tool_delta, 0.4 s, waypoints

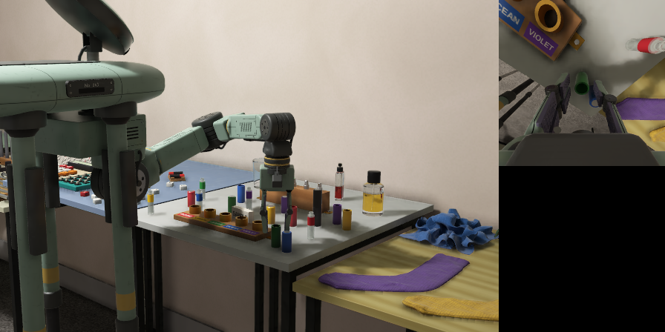R 69 452 1546, 0 100 0, 100 0 -4, 41. Base. Camera 512, 0 19 98, 100 0 0

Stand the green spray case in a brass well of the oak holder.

R500500510500500500500 B499500500
